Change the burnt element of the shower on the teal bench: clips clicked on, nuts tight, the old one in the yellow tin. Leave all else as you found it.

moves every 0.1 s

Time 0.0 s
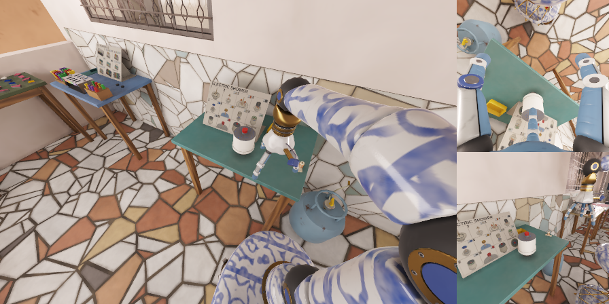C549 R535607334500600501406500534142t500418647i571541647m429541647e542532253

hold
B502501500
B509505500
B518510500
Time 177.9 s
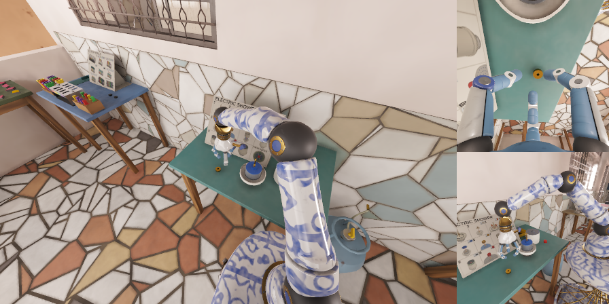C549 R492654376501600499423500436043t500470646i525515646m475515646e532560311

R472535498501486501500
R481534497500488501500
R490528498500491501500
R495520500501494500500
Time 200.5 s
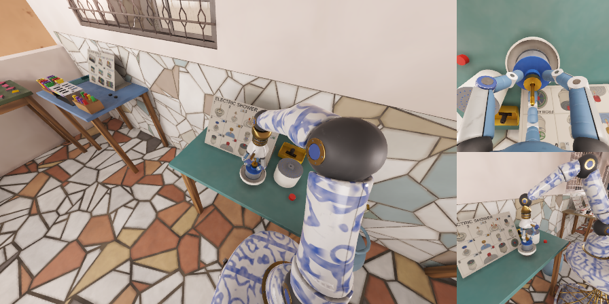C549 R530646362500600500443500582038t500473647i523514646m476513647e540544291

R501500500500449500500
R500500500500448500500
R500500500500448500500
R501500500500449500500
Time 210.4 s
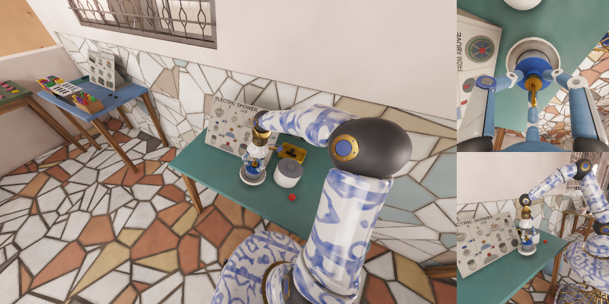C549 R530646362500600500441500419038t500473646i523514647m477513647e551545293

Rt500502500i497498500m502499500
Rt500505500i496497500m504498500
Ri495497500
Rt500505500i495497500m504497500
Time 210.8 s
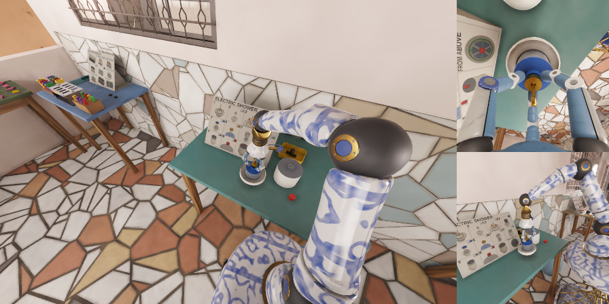C549 R530646362500600500441500419030t500477646i520511647m480512647e551545293

Rt500504500i495497500m504497500
Rt500505500i498499500m504497500
Rt500503499i495497498m504498498
Rt500508496i487493493m512494494
Rt500511494i484491491m515492492
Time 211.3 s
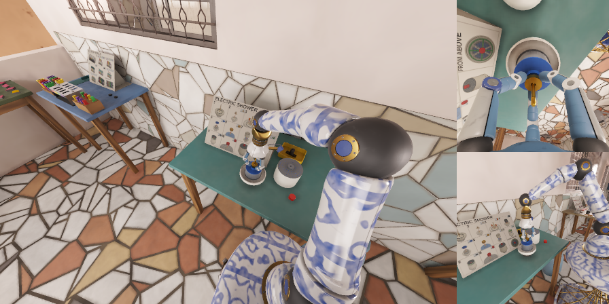C549 R530646362500600500441500419024t500480647i517510647m482510647e551545293

hold
R500500500500504501500
R500500500500521500500
R500499500500540500500
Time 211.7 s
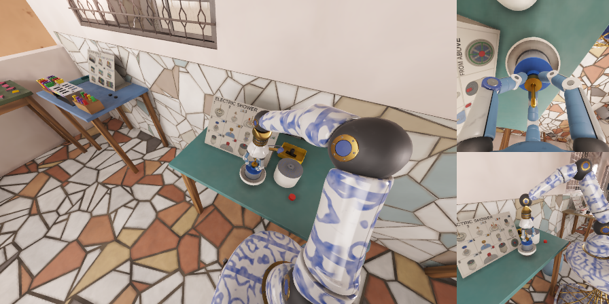C549 R530646362500600500431500427023t500481646i517509646m483511646e550545293

R499499500500550500500i484493492m515490492
R500500500500552500500t500512495i481492491m516489491
R500500500500551500500t500514494i479491489m518488489
R500500500500551500500t500514493i478491488m519487488
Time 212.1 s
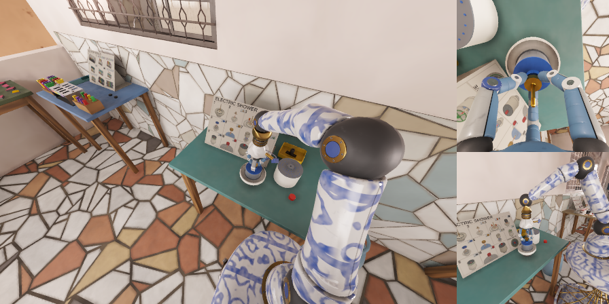C549 R530646362500600500400500495022t500481646i517508646m483510646e546544292

R500500501499551500500
R500500501499552500500e486500499
R500500501500552499500
R500500501500551499500
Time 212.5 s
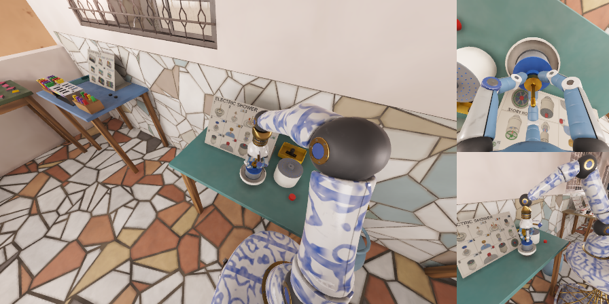C549 R530646362500600500425500566022t500481646i517508646m483510646e541544292

R500500501500552500500
R500500501500551500500i478493488m518488489
R500500500500552500500
R501500500500552499500
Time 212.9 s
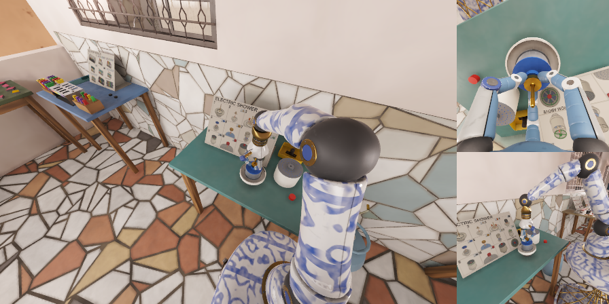C549 R530646362500600500492500600022t500481646i517508646m483510646e537544291

R501500500500552499500
R501500500500551500500
R501500500500551500500
R501500500500551500500
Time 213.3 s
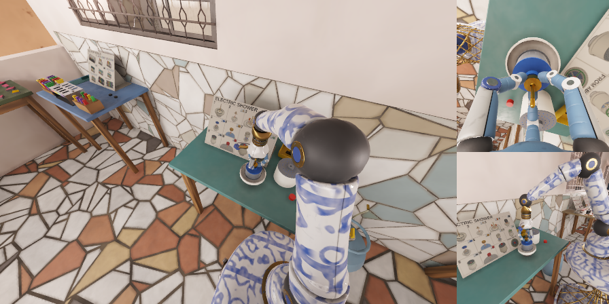C549 R530646362500600500563500577022t500481646i517508646m483510646e533544291

R501500500500552500500
R501500500500552500500
R501500500499552499500
R501500499499552499500i478494489m518487489
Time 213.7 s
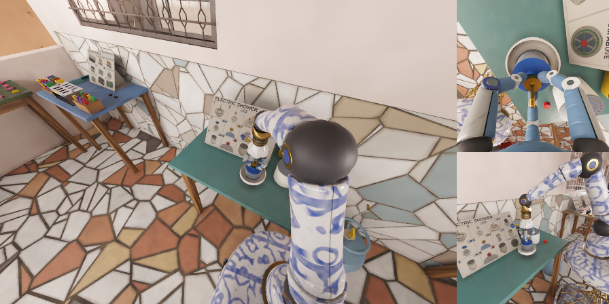C549 R530646362500600500599500511022t500481646i517508646m483510646e530544291

R500500499500552500500
R500500499500551500500t500513494i480496491m516487490
R500500499500551499500t500514493i477498489m516484488
R500500499500549499500i475500489m515481488
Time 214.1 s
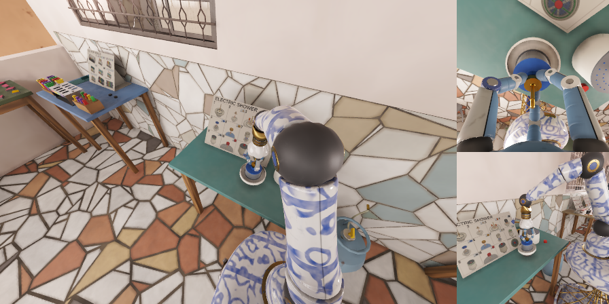C549 R530646362500600500580500439023t500481645i518504646m486514646e525545290

R500500499500531500500i474502489m513478488
R500500499500512500500i474503489
Ri474504489m513477488
hold
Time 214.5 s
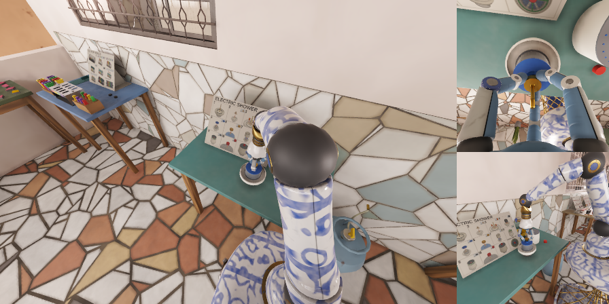C549 R530646362500600500560500420022t500481645i518504646m485514646e524545290

Rt500511495i480500492m512484491
Rt500504499i493500498m504494498
Rt500501500i505493500m500501500
Rt500500499i505494500m499502500
